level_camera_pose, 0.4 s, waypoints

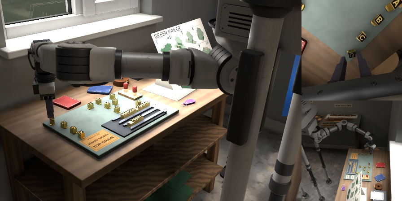R -334 552 1026, 1 100 1, 26 1 -97, 28. Base. Camera 618, 1 44 90, 100 -3 0
R417638507501600501526501403028 B500500500

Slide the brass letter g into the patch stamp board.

R416644506500600501526501403028
